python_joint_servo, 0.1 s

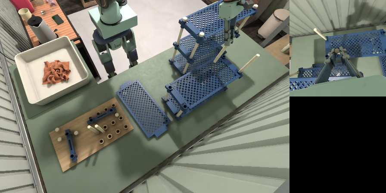R joints -25 39 20 63 -32 56 42, 650 375 1201, 49 8 -87, 15 -99 0, 15. Torso joints 444. Base. Camera 887 -286 1738, -34 23 -91, 53 84 1
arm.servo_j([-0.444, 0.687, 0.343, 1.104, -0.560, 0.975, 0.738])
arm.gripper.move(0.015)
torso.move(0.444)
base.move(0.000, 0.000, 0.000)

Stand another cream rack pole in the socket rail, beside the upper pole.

arm.servo_j([-0.555, 0.787, 0.322, 0.930, -0.587, 1.049, 0.772])
arm.gripper.move(0.000)
